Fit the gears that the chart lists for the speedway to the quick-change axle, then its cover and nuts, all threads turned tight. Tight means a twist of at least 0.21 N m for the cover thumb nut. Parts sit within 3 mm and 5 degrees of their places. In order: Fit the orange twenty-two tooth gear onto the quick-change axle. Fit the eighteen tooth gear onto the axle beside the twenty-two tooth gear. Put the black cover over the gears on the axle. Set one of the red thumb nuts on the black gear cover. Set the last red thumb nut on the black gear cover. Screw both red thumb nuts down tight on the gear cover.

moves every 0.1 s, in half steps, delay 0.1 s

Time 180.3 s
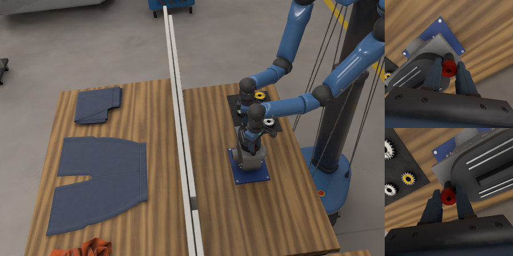C546 R543840583500600500470500405028e594800641 L548840538500600500425500434029e624784562

R500500500500608500500 L500500500500608500500
R500500500500606500500 L500500500500608500500
R500500500500608500500 L500500500500608500500
R500500500500608500500 L500500500500608500500
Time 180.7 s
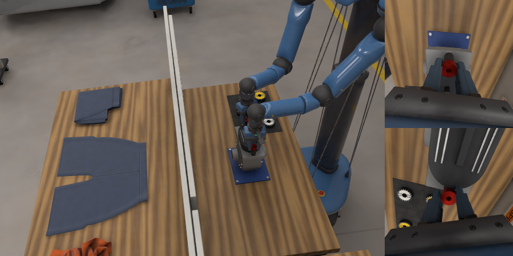C546 R543840583500600500410500457028e594800641 L548840538500600500401500511029e624784562

R501500502500608500500 L500500500500608500500
R501500502500602500510 L500500500500600500510
R501500502500566500500 L500500500500566500509
R501500502500528500500 L500500500500528500500
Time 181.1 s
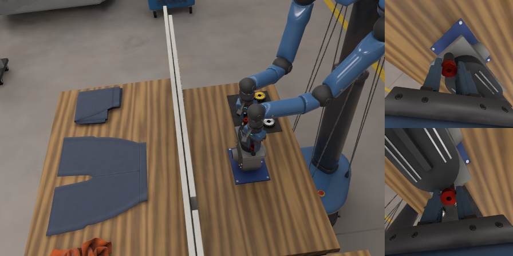C546 R543840583500600500407500536028e594800641 L548840538500600500439500579029e624784562

L502500499500508500500
hold
L501500502
hold
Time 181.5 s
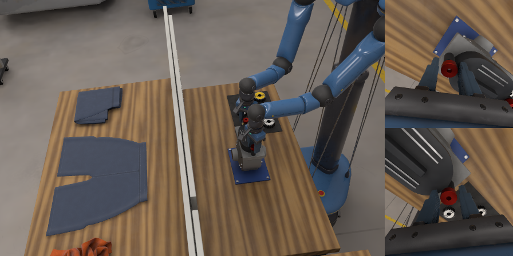C546 R543840583500600500412500547038e595800641 L548840538500600500450500586038e624784562

hold
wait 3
R501500497
hold
hold
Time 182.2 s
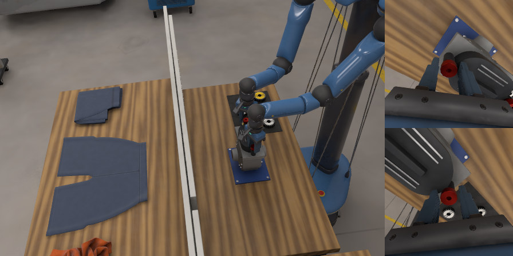C546 R543840583500600500412500547038e594800641 L548840538500600500449500586038e624784562

hold
R500498500500456500500 L500500500500456500500
R501498502500412500500 L500498500500410500500
R501500502500396500500 L500498500500396500500
